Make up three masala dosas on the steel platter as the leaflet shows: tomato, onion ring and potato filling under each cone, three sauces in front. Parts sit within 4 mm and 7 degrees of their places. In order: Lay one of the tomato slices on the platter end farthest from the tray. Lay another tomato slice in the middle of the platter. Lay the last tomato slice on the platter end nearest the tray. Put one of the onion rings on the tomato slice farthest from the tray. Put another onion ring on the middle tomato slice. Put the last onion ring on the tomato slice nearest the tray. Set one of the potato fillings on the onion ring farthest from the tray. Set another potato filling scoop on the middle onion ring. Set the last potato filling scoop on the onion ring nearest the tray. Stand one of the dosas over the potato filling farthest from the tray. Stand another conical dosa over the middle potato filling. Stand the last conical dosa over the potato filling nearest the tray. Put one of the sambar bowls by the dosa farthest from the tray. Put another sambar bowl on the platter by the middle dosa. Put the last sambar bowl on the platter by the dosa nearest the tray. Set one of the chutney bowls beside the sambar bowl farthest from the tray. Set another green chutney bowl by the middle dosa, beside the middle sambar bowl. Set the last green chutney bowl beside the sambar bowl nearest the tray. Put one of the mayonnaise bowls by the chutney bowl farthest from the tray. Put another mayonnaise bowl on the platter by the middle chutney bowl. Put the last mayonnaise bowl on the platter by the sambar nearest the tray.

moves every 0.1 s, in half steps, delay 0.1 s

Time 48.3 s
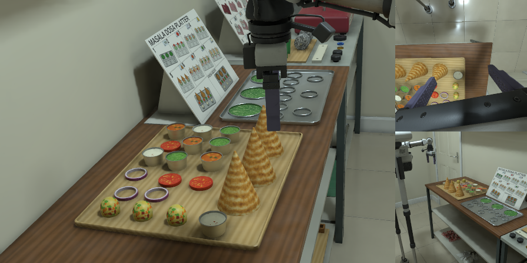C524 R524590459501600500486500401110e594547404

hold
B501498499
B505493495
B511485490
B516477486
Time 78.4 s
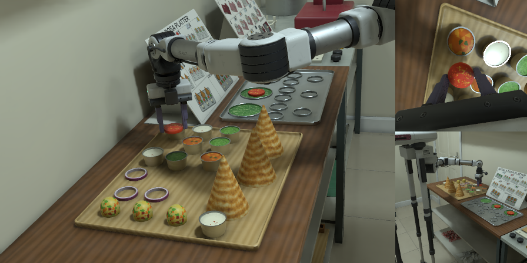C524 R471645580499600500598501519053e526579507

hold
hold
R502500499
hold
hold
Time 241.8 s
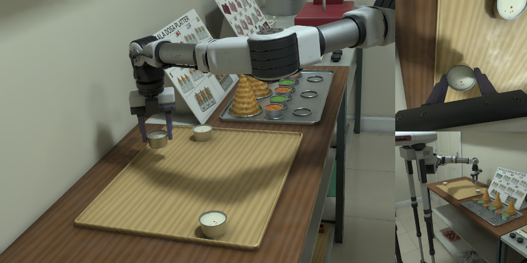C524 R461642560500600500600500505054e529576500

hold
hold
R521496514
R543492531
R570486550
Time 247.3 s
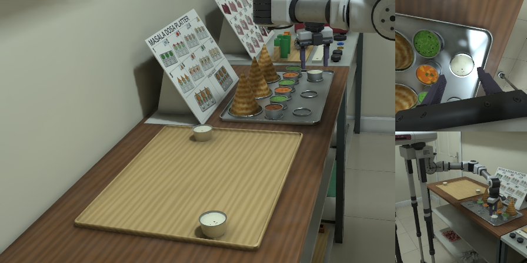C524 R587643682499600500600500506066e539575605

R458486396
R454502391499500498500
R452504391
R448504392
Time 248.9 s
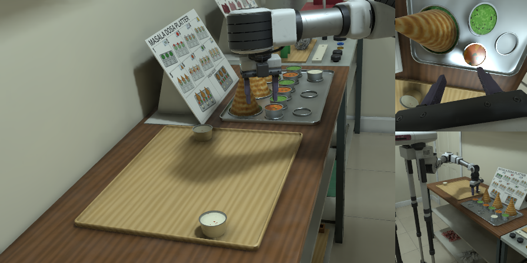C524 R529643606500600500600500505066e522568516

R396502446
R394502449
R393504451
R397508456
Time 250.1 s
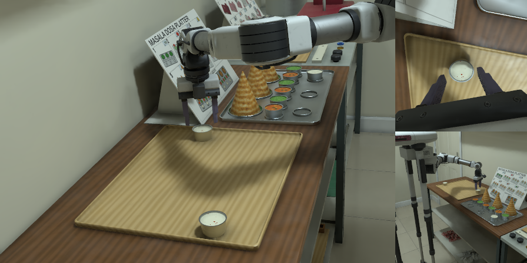C524 R490646588500600500600500506066e526570506

R502536499
R502542499
R500532500
R500518500
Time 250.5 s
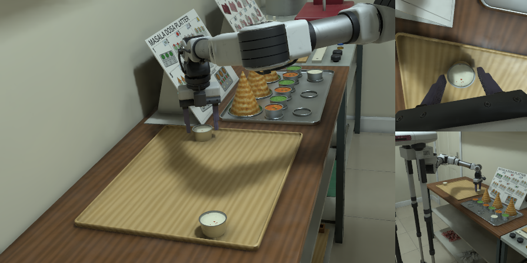C524 R490653588500600500600500506063e525574507

R500506500500500500497
hold
R500500500500500500497
R500500500
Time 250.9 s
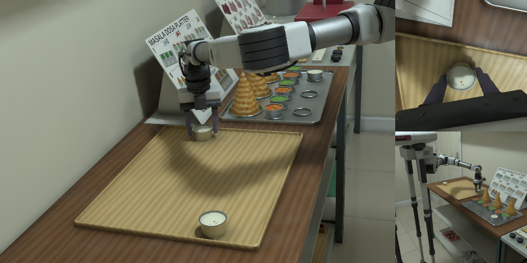C524 R490654588500600500600500506057e525574507

R500500500500500500497
hold
R501496502500500500497
R502474501
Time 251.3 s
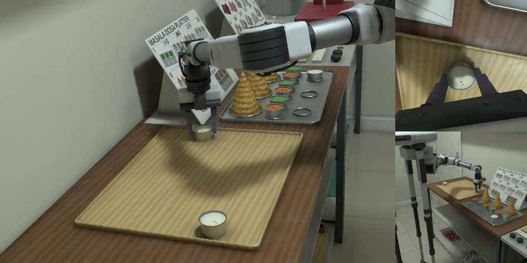C524 R490654588500600500600500506054e525574507

R505452503
R516444505
R526452511
R521472508
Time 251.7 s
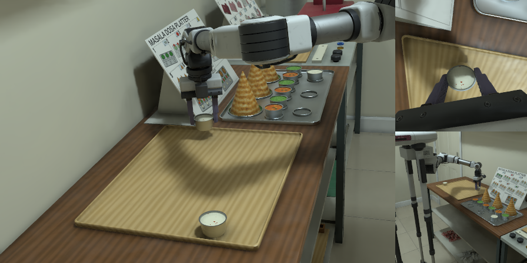C524 R493644590500600500600500505054e526569506

hold
hold
hold
R500498500
R502498501
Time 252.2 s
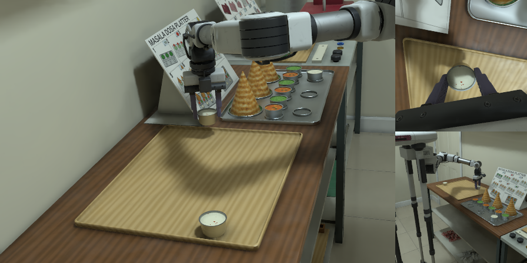C524 R494643590500600500600500506054e526568506

R521498508
R547500517
R576498529
R595498538
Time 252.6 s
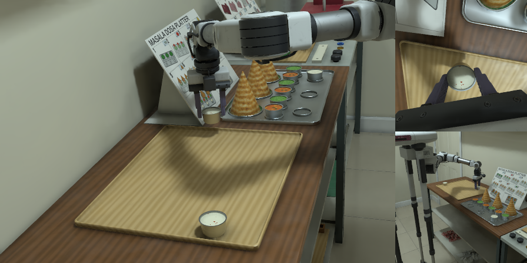C524 R501643592500600500600500506054e526567507

R604498546
R604498548
R604496552
R600496555
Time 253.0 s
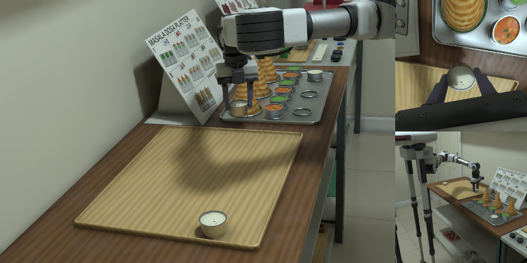C524 R522642601500600500600500506054e523566514

R598498560
R595498563e478510578
R592498568e479514588
R587498574
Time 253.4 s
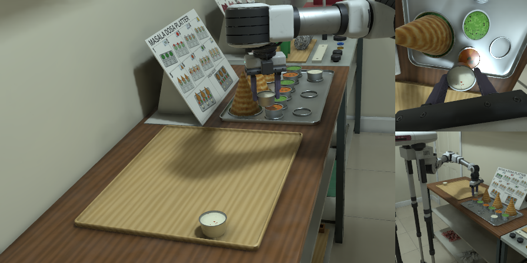C524 R543642614500600499600500506054e518568531

R583496579
R579498582
R576498586
R572498587
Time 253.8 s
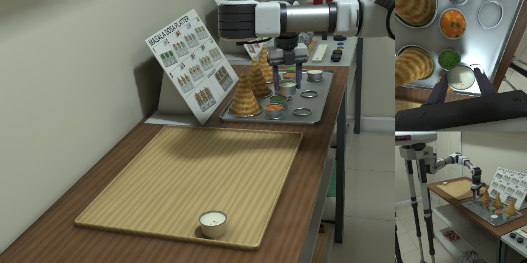C524 R560641630500600499600501506054e517569555

R565500585
R559506578
R548522563
R535538548
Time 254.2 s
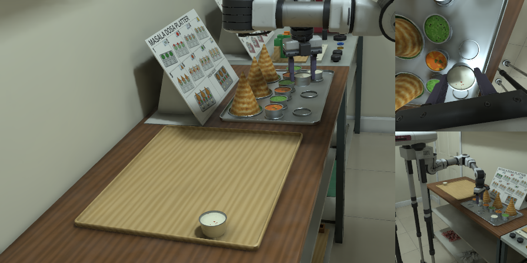C524 R573642647499600499600501505054e522571576

R519548530
R510548514
R503538503
R500526500
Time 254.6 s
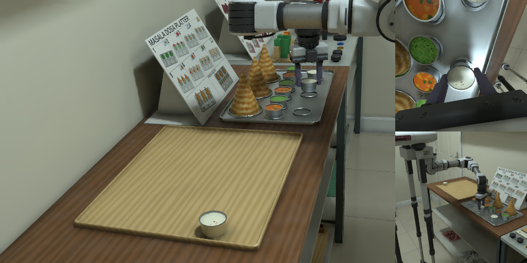C524 R577652653500600499600501506054e524576582

R500514500
hold
R500500500
hold
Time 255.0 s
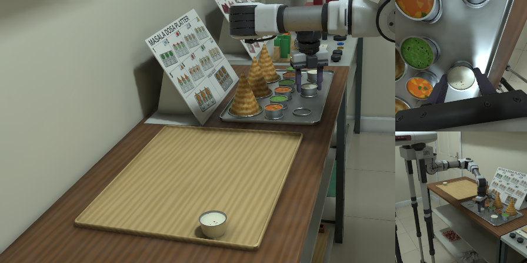C524 R577655653500600500600500505054e524577582

R500500500500500500512
hold
hold
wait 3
R498474499
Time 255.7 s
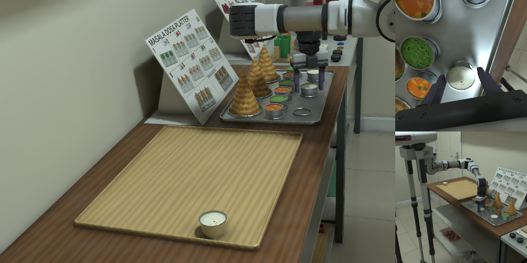C524 R577655653500600500600500505066e524577582

R494448494
R478434469
R461438441
R446460418e469480397
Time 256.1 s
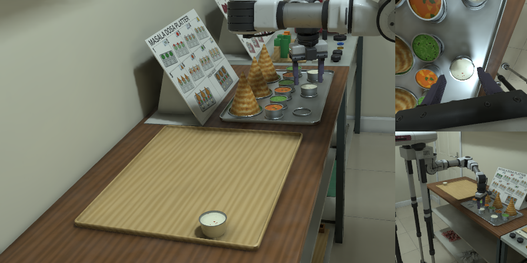C524 R574644649499600500600501505066e521570574

R437486408
R435502403
R435502403
R436502400500500500500
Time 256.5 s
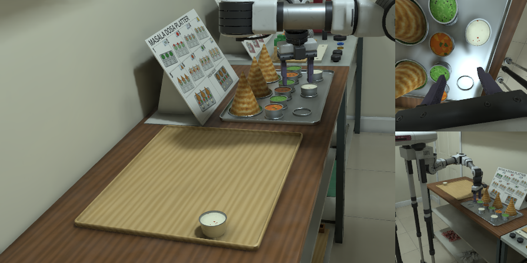C524 R561641629500600500600500505066e517568548

R436502400
R436502400
R438502400
R440502399
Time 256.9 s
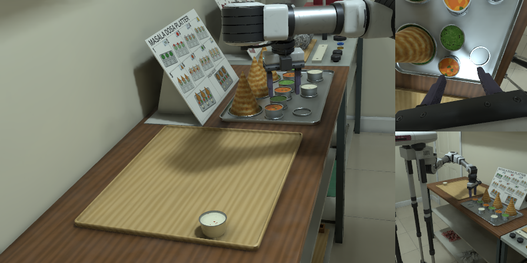C524 R548641609500600500600500505066e521566520

R442502399
R443502396e557494384
R443502396e564496393
R445502395e570492399
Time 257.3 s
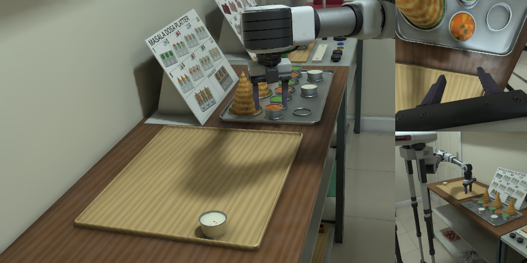C524 R536642587500600500600500505066e533564496

R447502395e575490408
R449502394498500501500e576490418
R449502394e576494427
R451500394
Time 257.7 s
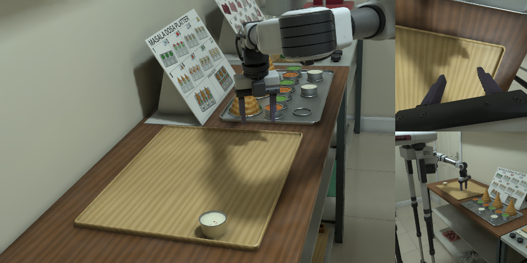C524 R525642565501600500600499505066e549563478

R453500393
R454502391
R456502390498500501500
R460502389
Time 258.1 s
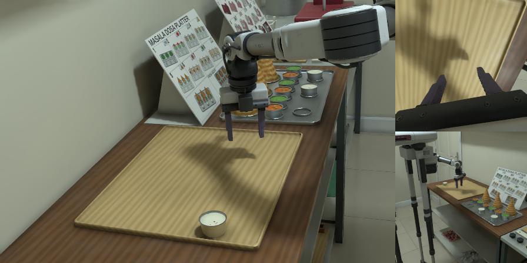C524 R515642543501600501600499506066e564561467

R460502389
R460502389
R462502390e546506480
R464502390e539510484
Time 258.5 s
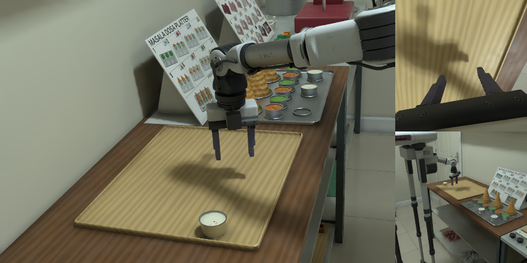C524 R507643520500600500600500505066e575561462

R464502388e533512486
R466500387
R466502387
R467506393
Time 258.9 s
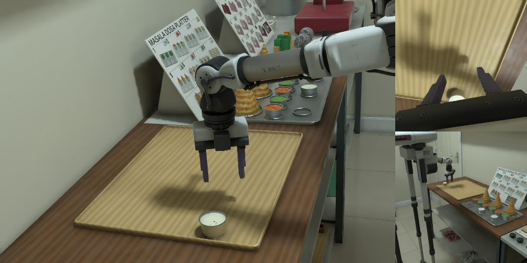C524 R499643496500600501600500505066e580564460

R472510402
R479514425
R484514448
R492508475
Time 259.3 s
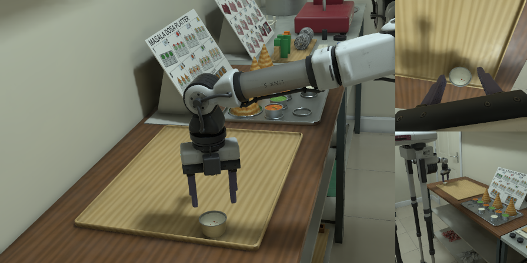C524 R494645478500600501600500505066e580566460

R498504492
R500500500
hold
R500502500498500499497
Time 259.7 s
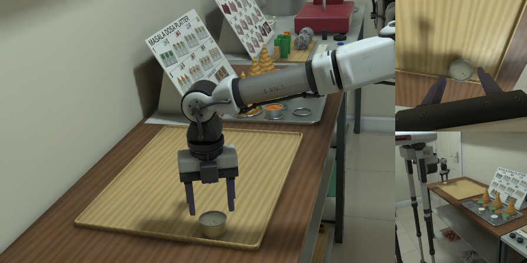C524 R493646476500600500600500505066e580567460

R500520500
R498536501500500500500
R498540501500500500497
R500530500500500500500
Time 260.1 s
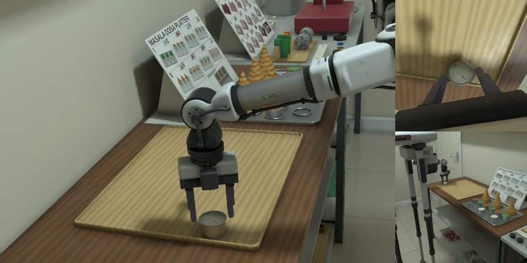C524 R493652476500600500600500505060e579569460

R501518502500500500497
hold
R500500500500500500497
hold
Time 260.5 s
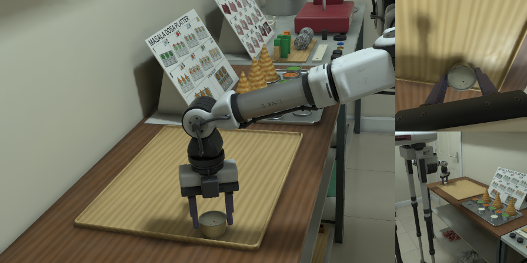C524 R493654476500600500600500505055e579571460

R500498500500500500497
hold
R500496500
R501476502
R502452508
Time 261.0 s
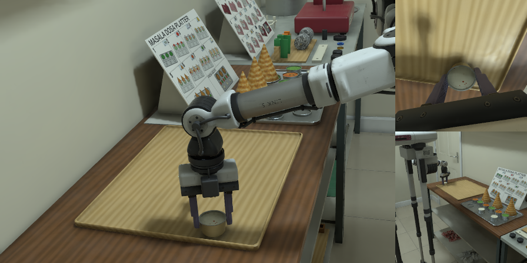C524 R493652476500600500600500505054e579570460

R506444519
R508452527
R506472521
R502488508
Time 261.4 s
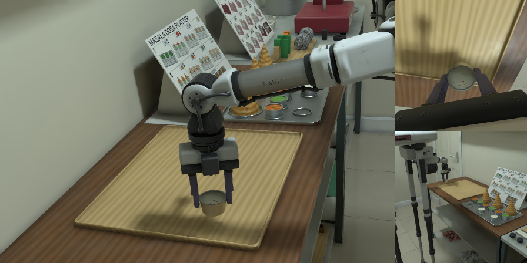C524 R494643481500600500600500505054e580564460

hold
hold
R505500524
R513500550501500502500
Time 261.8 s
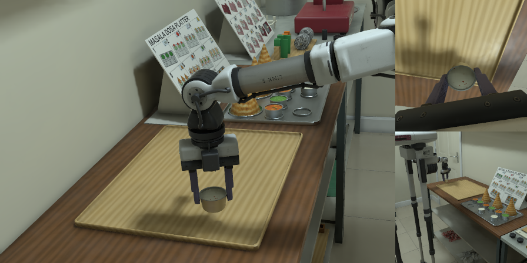C524 R495642482501600500600499505054e580564460

R523498581
R528498600
R532498612e481494508
R534498611e478498509
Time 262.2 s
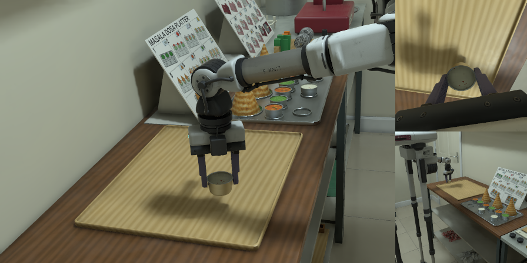C524 R500642501500600500600500505054e579562461

R534498611
R536498610
R538498610502500499500
R541498607
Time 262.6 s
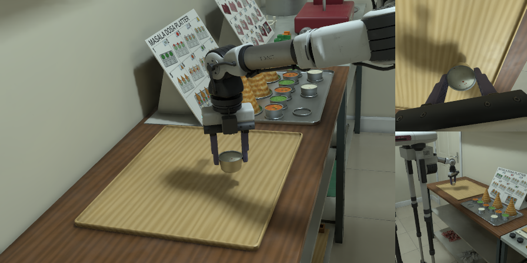C524 R508642524500600500600500505054e571561464

R543498606
R545498606
R547498605
R549498604
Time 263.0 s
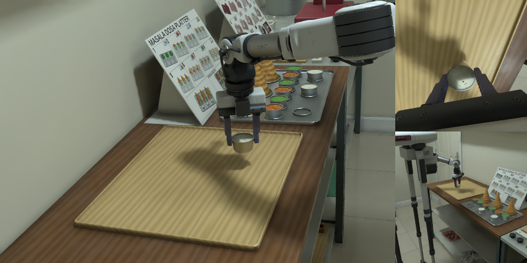C524 R518642546500600499600500506054e560560470

R552498603e434508543
R554498603502500499500e430514553
R557498600
R559498599
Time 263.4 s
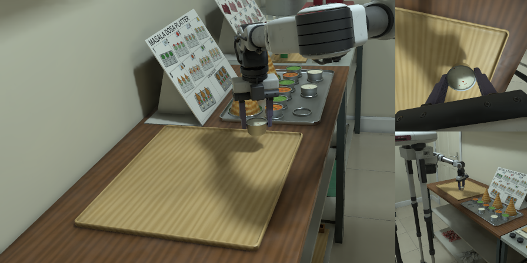C524 R529641567500600499600500506054e545562481

R561498598
R563498596
R566500595502500499500
R568500592
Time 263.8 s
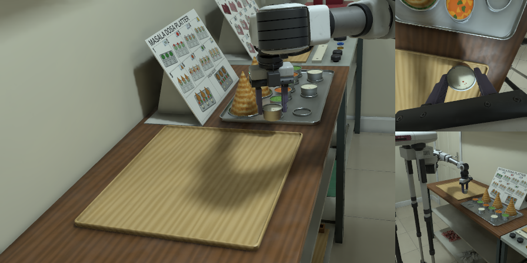C524 R542641587500600500600500505054e530563500

R568498592
R568498592
R566500587
R561506578
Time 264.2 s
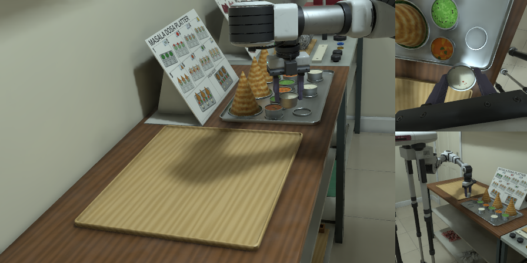C524 R556641606500600500600500506054e520565525

R550522562
R538538549
R523548528
R510548514e496538522
